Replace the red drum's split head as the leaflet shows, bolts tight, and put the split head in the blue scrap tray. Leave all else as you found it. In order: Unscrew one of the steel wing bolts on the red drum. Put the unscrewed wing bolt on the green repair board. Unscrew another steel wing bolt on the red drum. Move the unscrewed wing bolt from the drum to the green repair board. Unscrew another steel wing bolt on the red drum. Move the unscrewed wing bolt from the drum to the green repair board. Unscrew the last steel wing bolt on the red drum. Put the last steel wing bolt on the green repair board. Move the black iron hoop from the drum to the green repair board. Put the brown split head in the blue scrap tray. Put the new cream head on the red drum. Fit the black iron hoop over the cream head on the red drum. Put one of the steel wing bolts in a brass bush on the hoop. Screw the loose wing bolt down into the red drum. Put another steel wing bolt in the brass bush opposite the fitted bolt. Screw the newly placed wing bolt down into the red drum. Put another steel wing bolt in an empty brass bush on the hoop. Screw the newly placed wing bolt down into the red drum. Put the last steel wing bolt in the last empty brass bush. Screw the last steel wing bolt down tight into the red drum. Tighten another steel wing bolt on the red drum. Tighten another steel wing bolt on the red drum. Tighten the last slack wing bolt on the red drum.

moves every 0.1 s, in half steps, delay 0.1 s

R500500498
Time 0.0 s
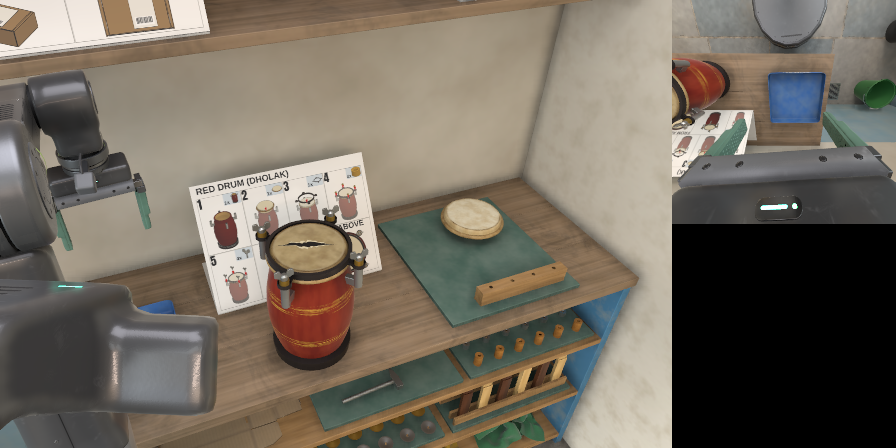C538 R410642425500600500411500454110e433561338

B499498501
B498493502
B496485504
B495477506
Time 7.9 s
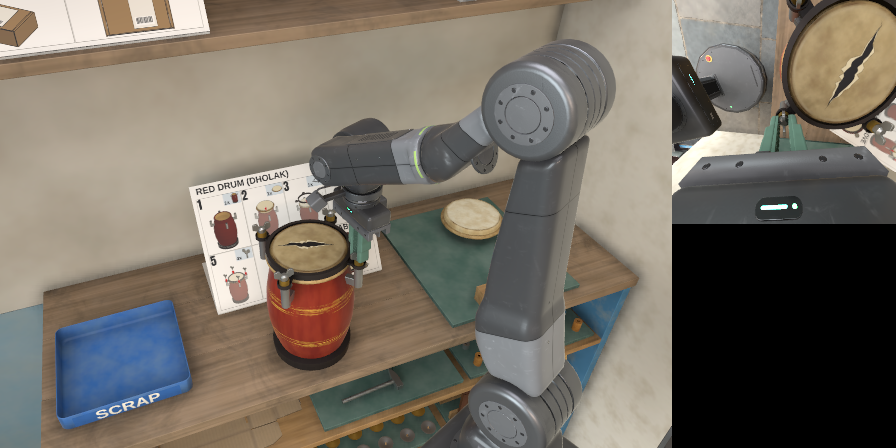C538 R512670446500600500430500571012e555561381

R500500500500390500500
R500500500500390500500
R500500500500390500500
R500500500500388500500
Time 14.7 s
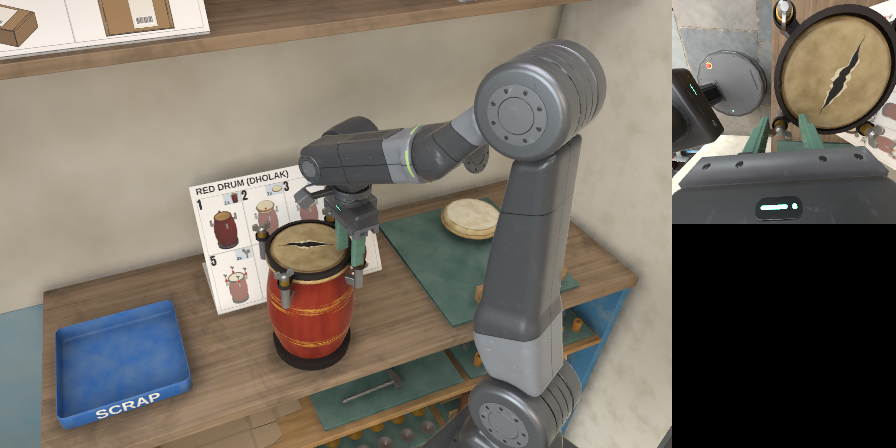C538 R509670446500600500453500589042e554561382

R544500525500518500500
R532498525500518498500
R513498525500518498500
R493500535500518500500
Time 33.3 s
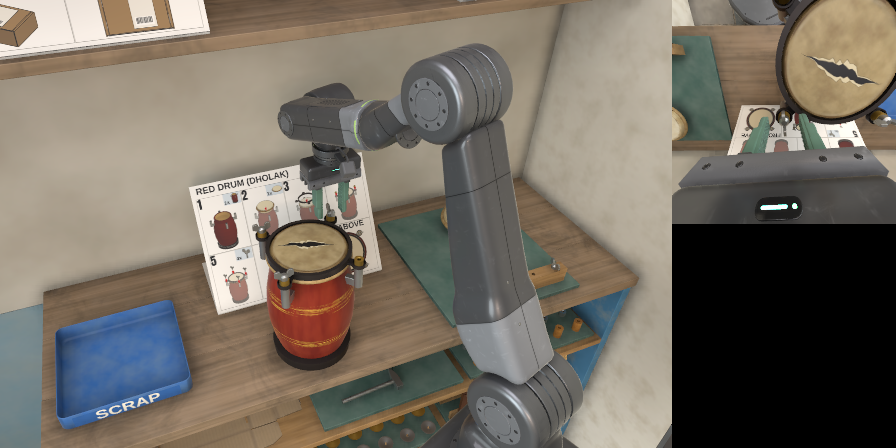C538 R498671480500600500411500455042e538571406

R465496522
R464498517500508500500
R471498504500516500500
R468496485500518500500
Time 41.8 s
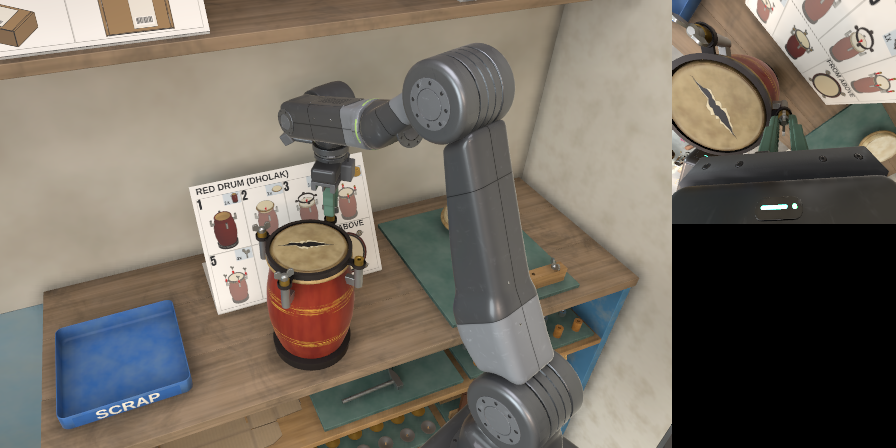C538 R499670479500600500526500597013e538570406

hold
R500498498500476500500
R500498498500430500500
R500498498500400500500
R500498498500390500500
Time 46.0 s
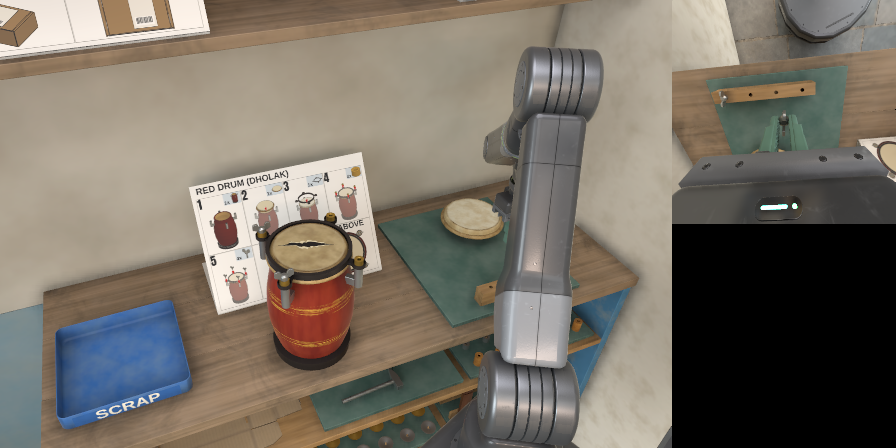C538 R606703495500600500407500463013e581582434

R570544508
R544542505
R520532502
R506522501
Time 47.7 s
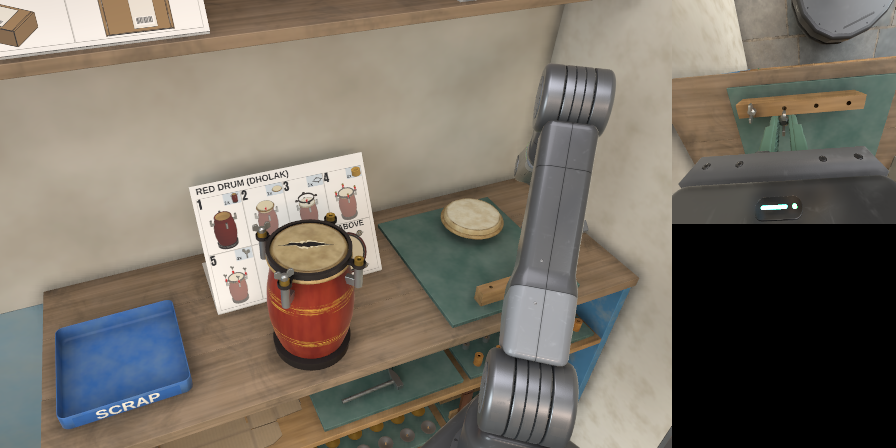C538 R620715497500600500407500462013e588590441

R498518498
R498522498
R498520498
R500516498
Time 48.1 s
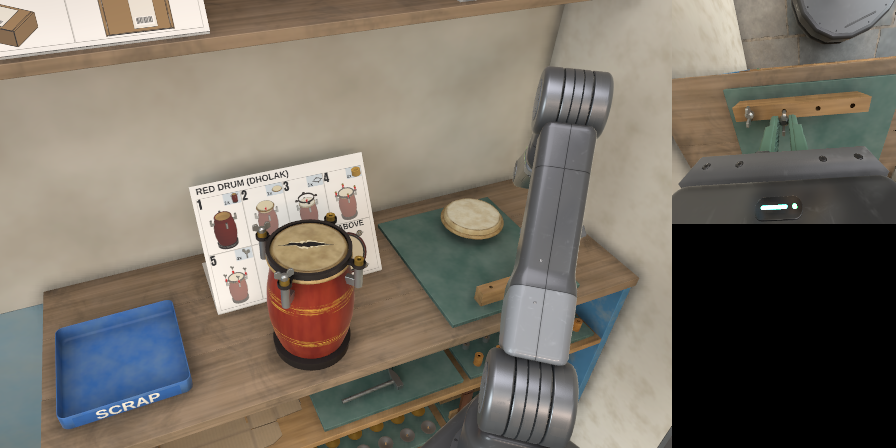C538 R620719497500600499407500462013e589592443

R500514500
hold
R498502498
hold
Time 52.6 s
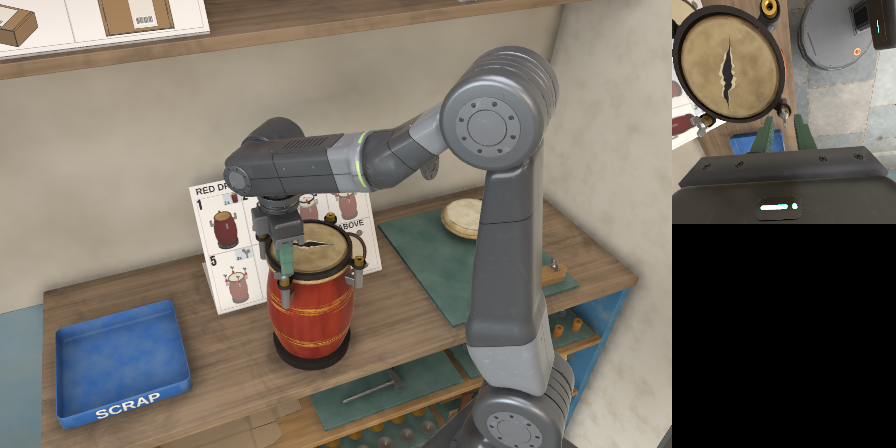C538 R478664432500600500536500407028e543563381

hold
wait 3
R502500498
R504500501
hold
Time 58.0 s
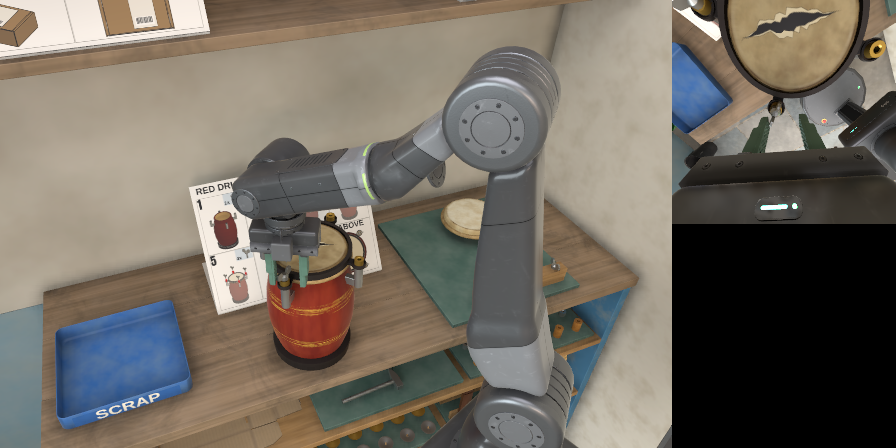C538 R481670426500600501599500487042e545562379

R536500491498520500500
R547498499498520500500
R534498511500518500500
R514498523500518500500
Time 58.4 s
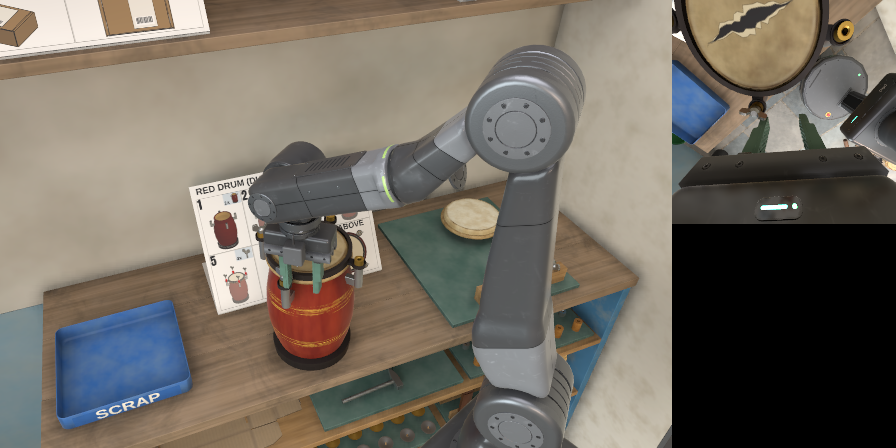C538 R488670426500600500596500473042e550561377

R507500536500520500500
R508500542500520500500
R502498533500518500500
R486498520500518500500
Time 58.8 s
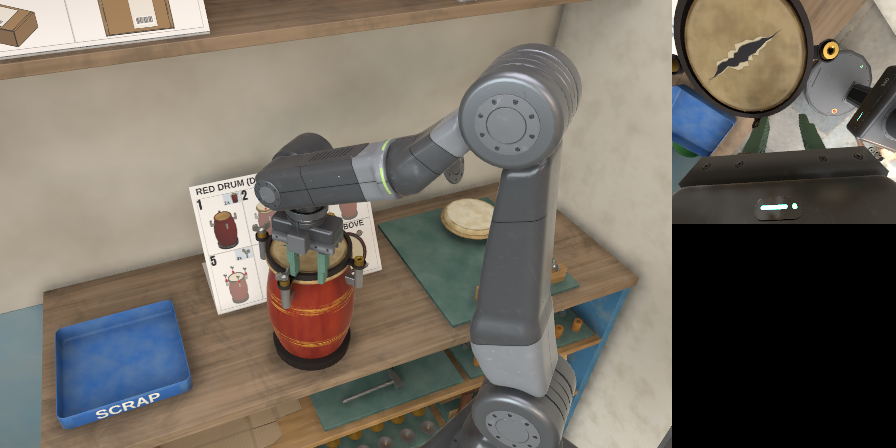C538 R489670433500600499591500459042e547562380

R465498509502518500500
R454500505502520500500
R463500491500520500500
R479500473500518500500
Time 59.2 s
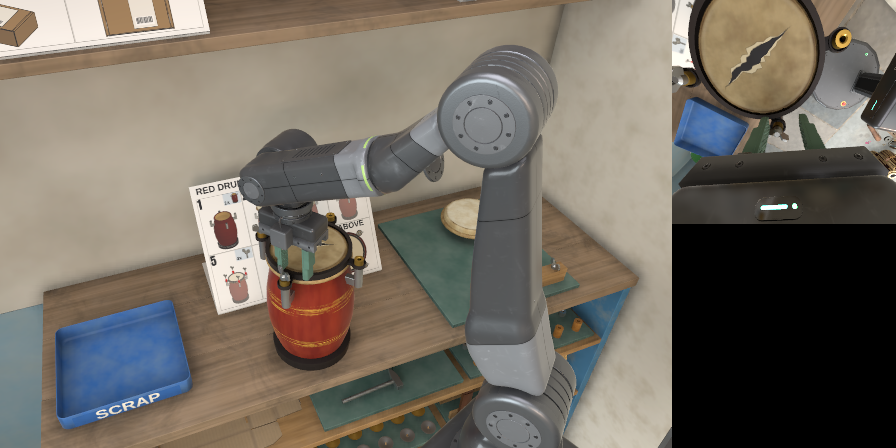C538 R482670434500600500584500446042e542563382

R480498459500518500500
R477498454500518500500
R486498460500518500500
R504500470500520500500
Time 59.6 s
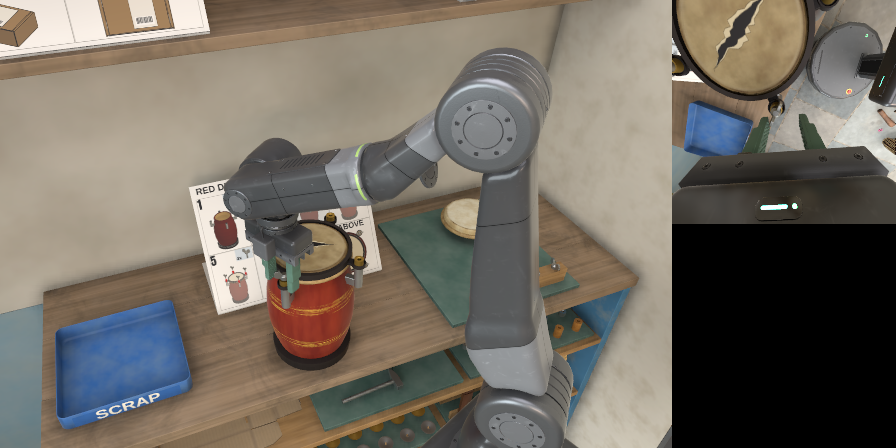C538 R478670425500600500576500435042e542563380

R526500473500520502500
R540498475500518502500
R538498493498518500500
R528498514498518500500
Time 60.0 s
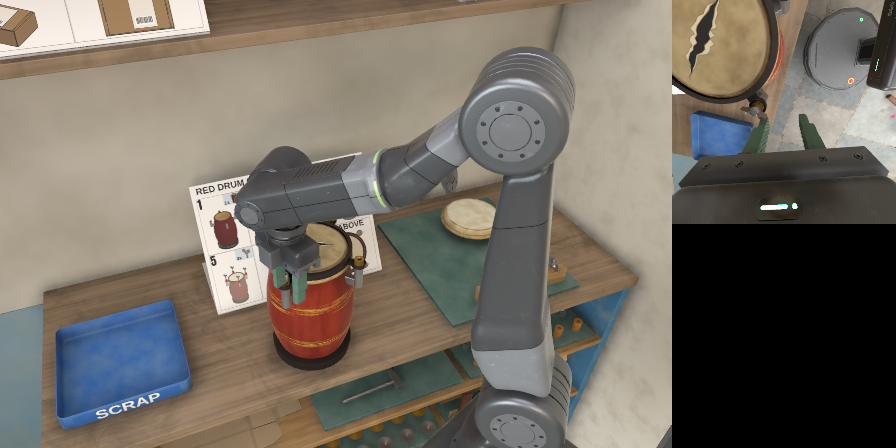C538 R484670421500600500566500425042e548561377

R525500528500518500500
R529500530500520500500
R519500528500520498500
R501498525500520498500
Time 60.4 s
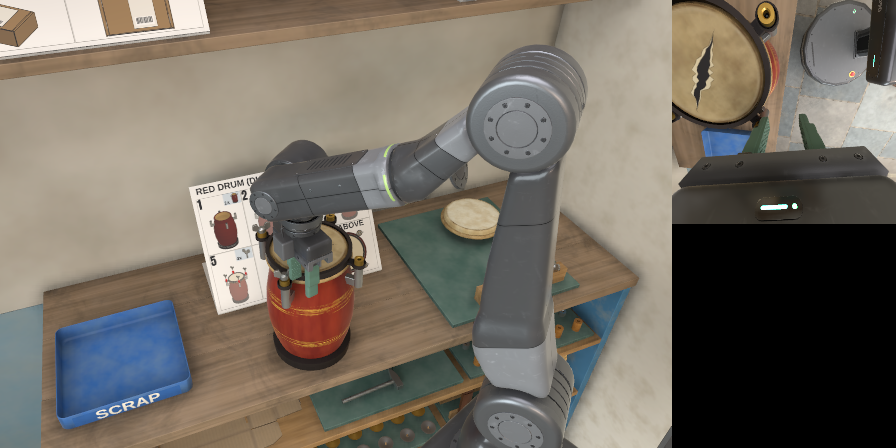C538 R488670427500600500554500416042e549561378

R478498528500518500500
R465500530500518500500
R463500513502520500500
R466500489502520500500
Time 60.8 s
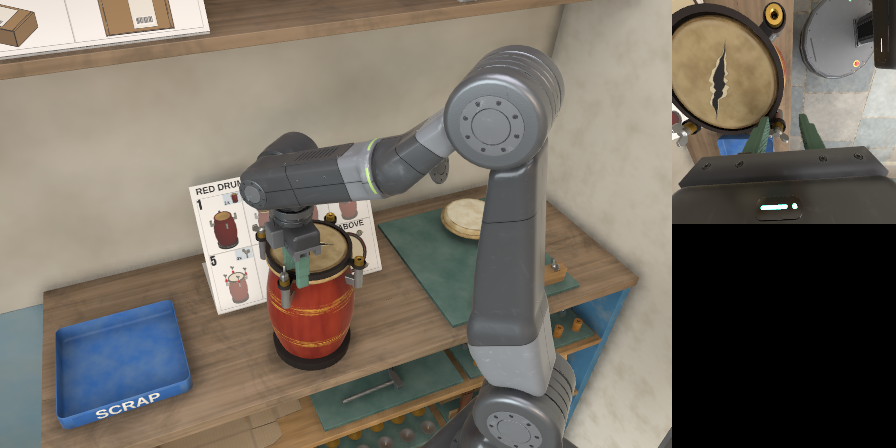C538 R482670432500600500542500409042e543563381

R462498476500518500500
R458498475500518500500
R468498477500518502500
R487498475500518502500
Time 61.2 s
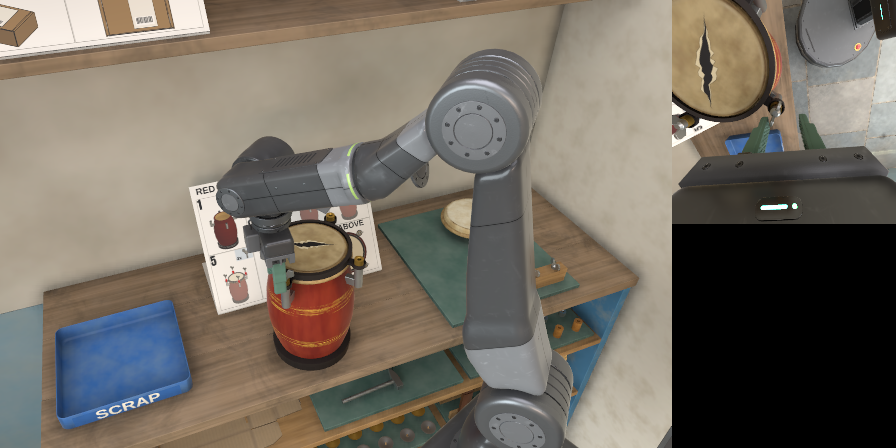C538 R474670427501600500528500404042e539564381

R507498465500518502500
R521498457500518500500
R528498475500520500500
R529500498500520500500
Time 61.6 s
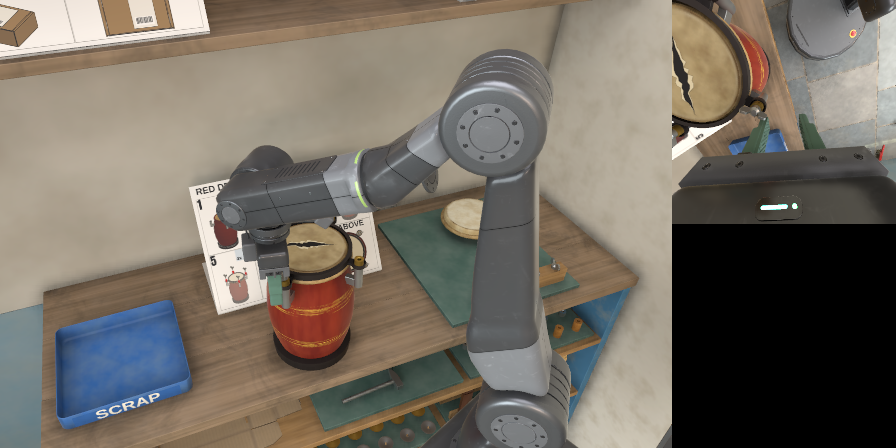C538 R477669420500600500514500401042e544562378

R537500509498518500500
R542500513500518500500
R532498515500520500500
R514498519500520500500
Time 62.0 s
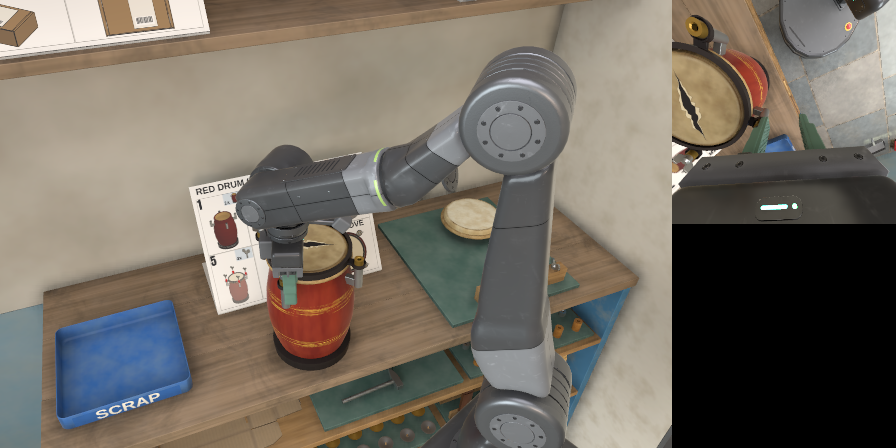C538 R484669423500600500500500400042e548561377

R499500536500518500500
R489500547500518500500
R477500532500520500500
R467500510500520500500
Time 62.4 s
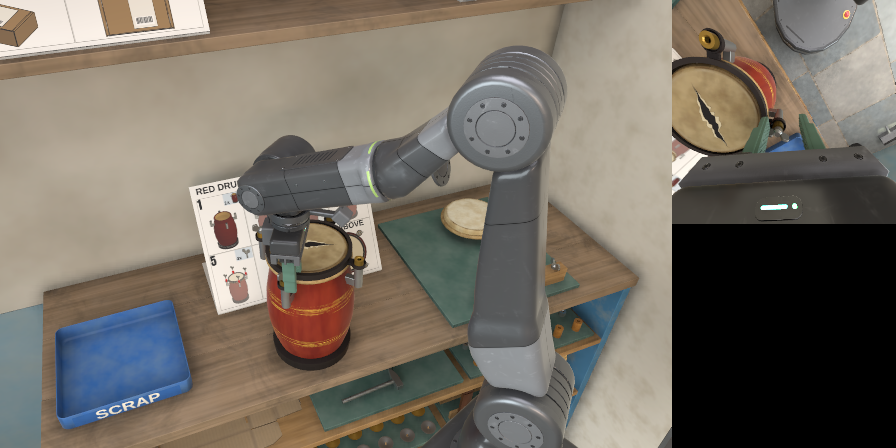C538 R481669430500600499486499401042e544563381

R457498501502518500500
R451498502502516500500
R464500497500510500500
R488500489
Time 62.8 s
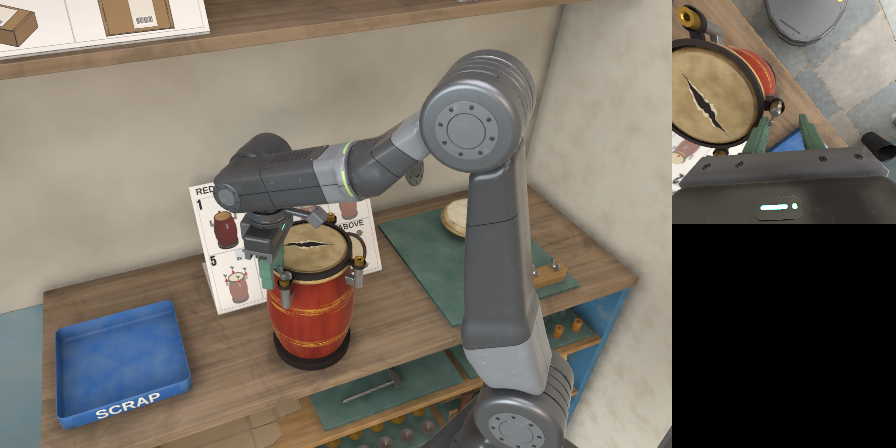C538 R472669430500600500474500403042e537565382

R522498500
R548498516
R540498516
hold
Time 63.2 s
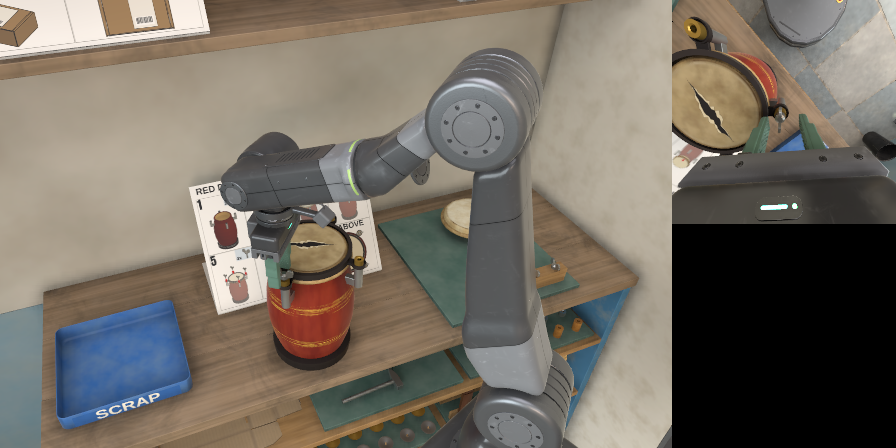C538 R478669432500600500474500403042e541564382

hold
R500500500
hold
hold
hold
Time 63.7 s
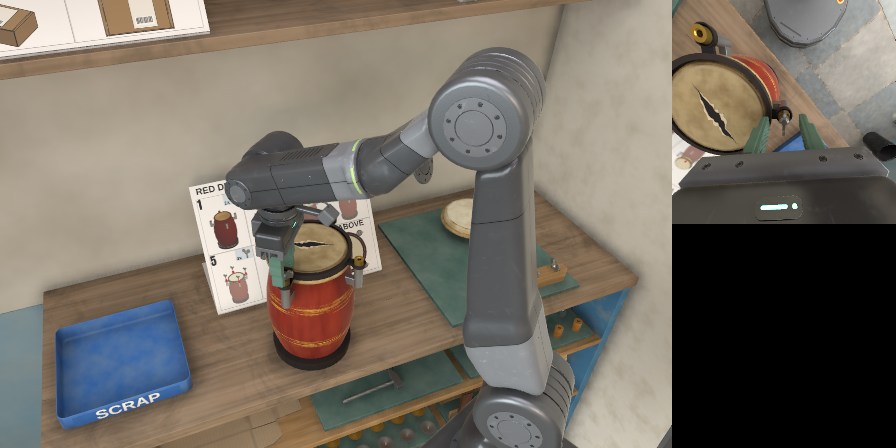C538 R478669432500600500474500403042e541564382

hold
hold
R502498498500500500460
R502498498500500500460
R502498498500500500460
R502500498500500500466
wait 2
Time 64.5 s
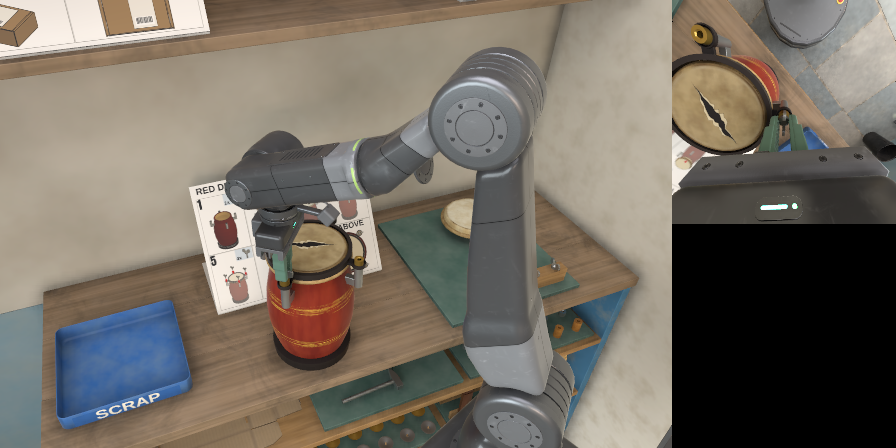C538 R479669432500600500474500403013e541564382

R502500500500476500500
R502500500500432500500
R502500500500400500500
R502500500500390500500
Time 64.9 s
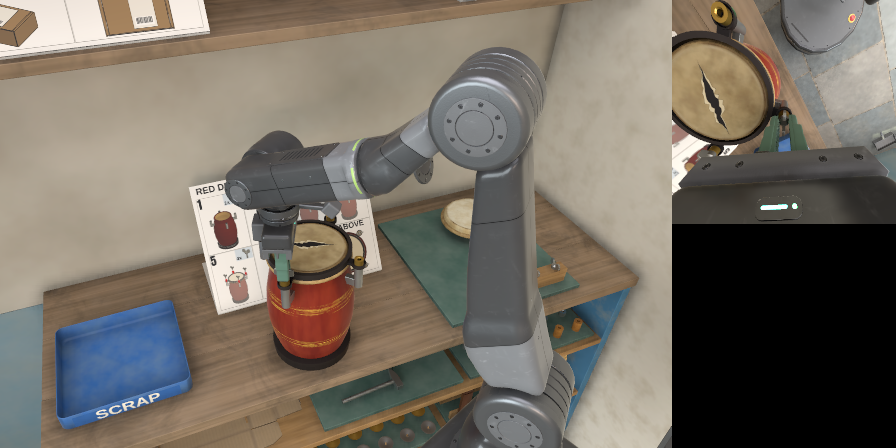C538 R479669432500600500518500402013e541564382

R502500500500388500500
R502500500500388500500
R502500500500390500500
R502500498500390502500
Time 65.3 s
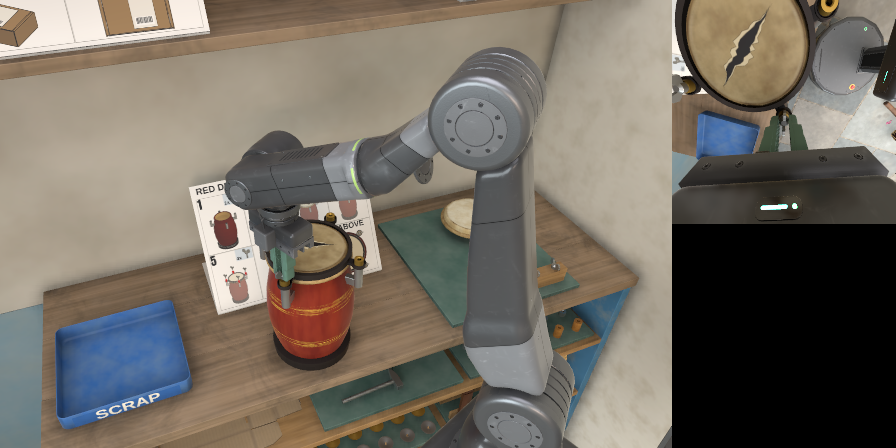C538 R479669432500600500585500447013e541564382

R502500498500388502500
R502500500500388500500
R502496500500414500500
R500490500500460500500
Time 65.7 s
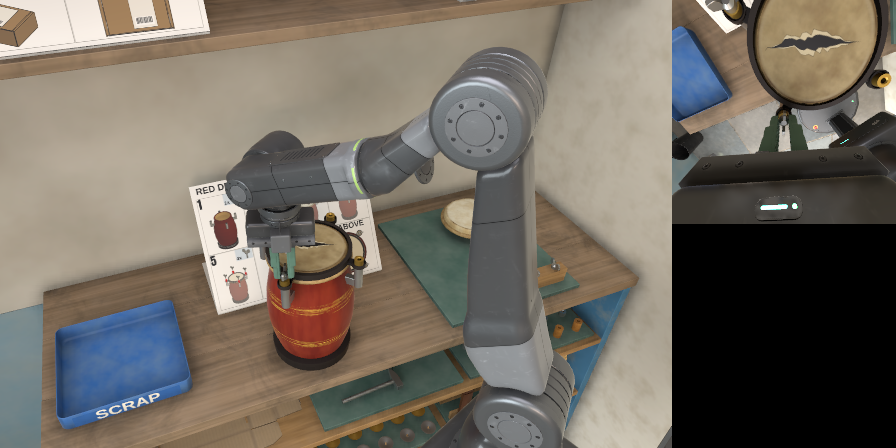C538 R479669432500600500598500521013e541564382

R502488500500490500500
R502492498
hold
hold
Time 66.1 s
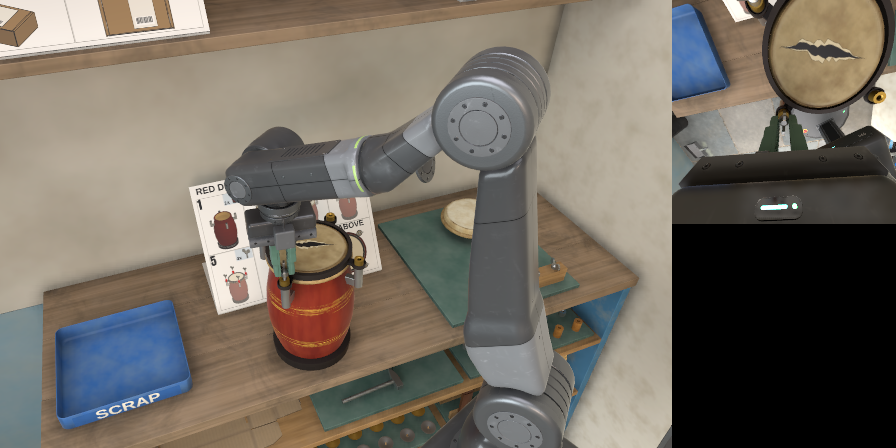C538 R479668432500600500597500526013e542563382

hold
R502486500
R502476500
R502472500
R504476499
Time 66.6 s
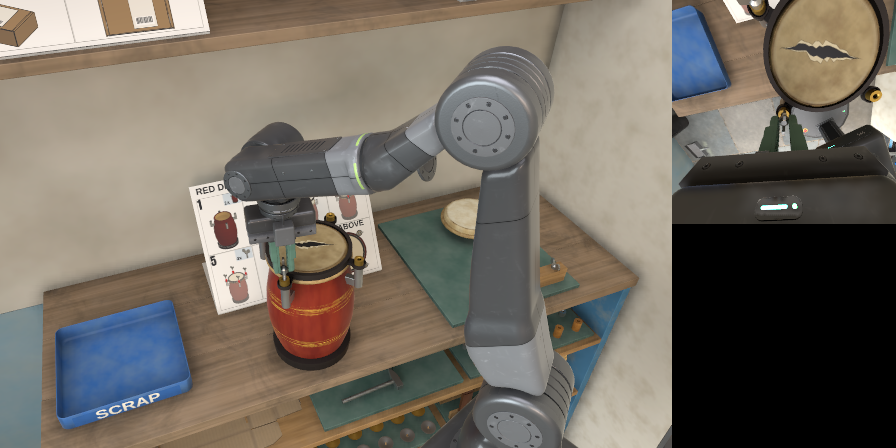C538 R479664432500600500597500526013e543563381

R514478503
R530480512500504500500
R564480527500512500500
R596478540500522500500
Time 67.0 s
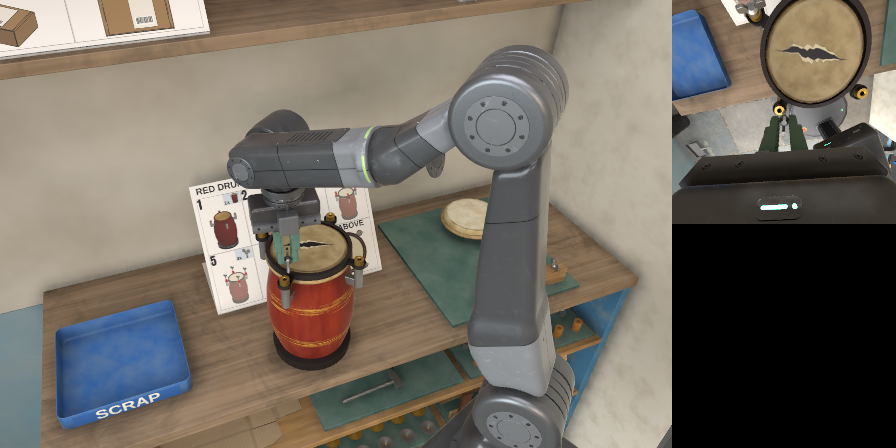C538 R483660434500600500597500523013e549562380

R613480545500540500500
R615486548500556498500
R615496548500568498500
R617504548502574498500
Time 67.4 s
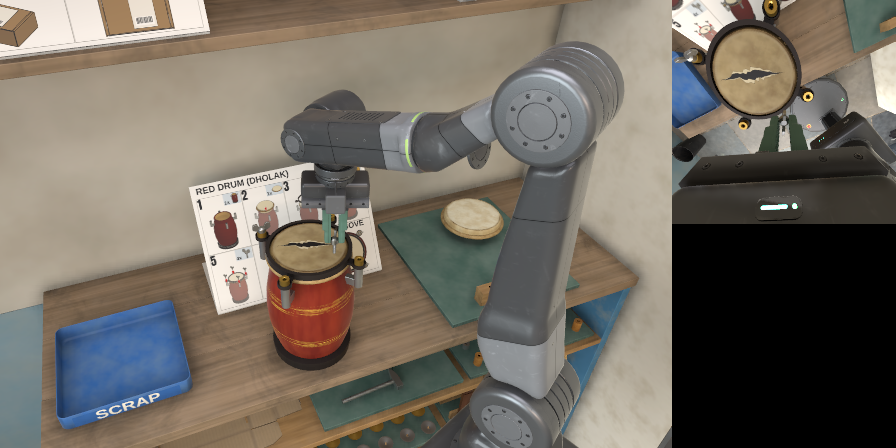C538 R507656444499600499600500490013e559560377

R614514550502578498500
R612526549500580498500
R609538548500580498500
R607546548500580498500
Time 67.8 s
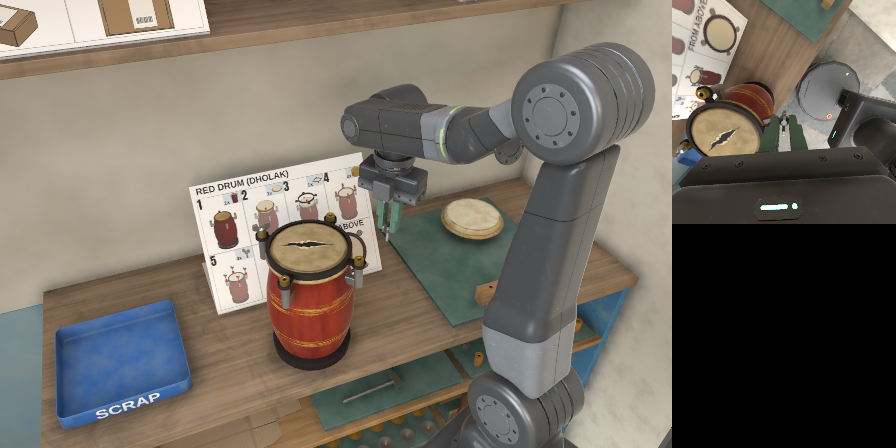C538 R531661455499600500577501437013e562560379

R605552548500580498500
R603556547500580498500
R599560545501580496500
R599564545501578496500
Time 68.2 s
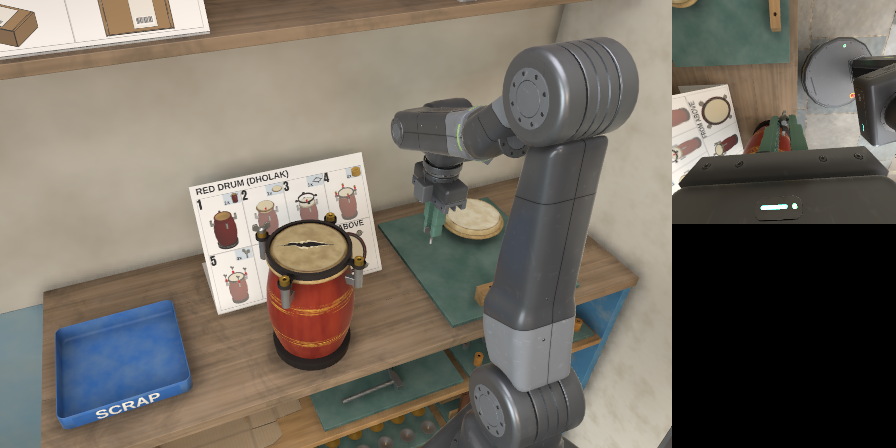C538 R554672466499600500528500404013e562562391

R599566546500578498500
R597566546500578500500
R597568544500578498500
R597568544500578498500
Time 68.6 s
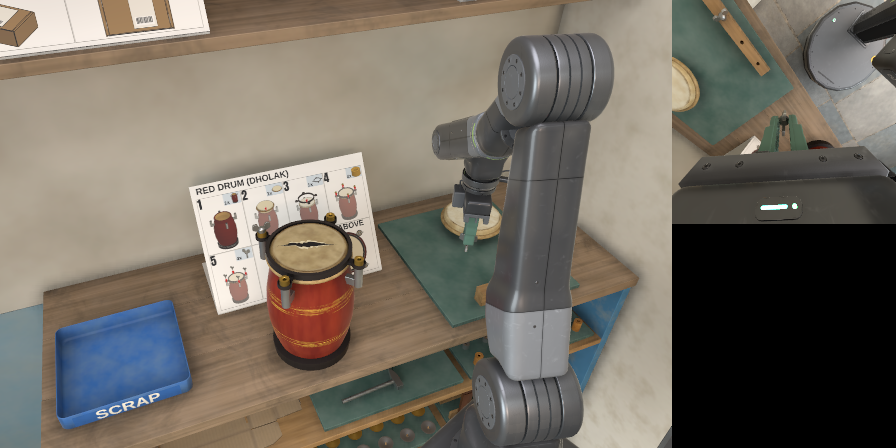C538 R575686476499600499470499404013e566567410

R595568546500576498500
R593568545500574498500
R586564540500570498500
R577560534502564498500
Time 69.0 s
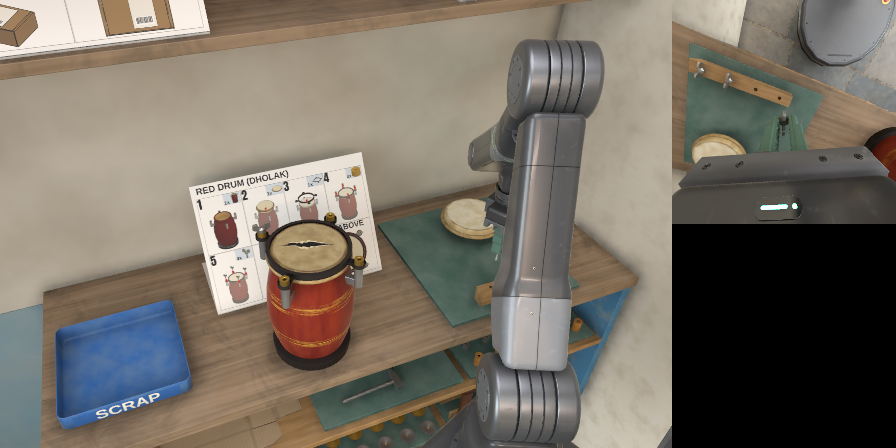C538 R595701486499600499424499435013e575577427

R556556526502548498500
R536548515500530498500
R517536507500514498500
R504524501
